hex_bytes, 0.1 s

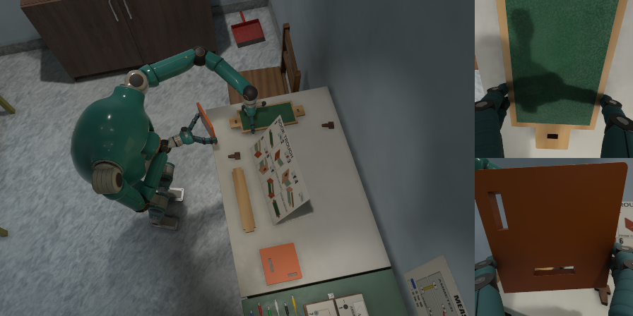R -237 1675 966, 89 0 45, 45 -6 -89, 126, tips 0 -88 137, 12 86 139, -12 86 139. L -37 1802 1079, -4 100 0, 20 1 -98, 126, tips 0 79 144, 12 -74 146, -12 -74 146. Base. Camera 1827, -5 90 43, 100 6 0

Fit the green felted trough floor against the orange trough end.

7F980380C81D7F88260008008008008008008008008008007F680477D80C7A47C40BE800800800800800800800800800800800800
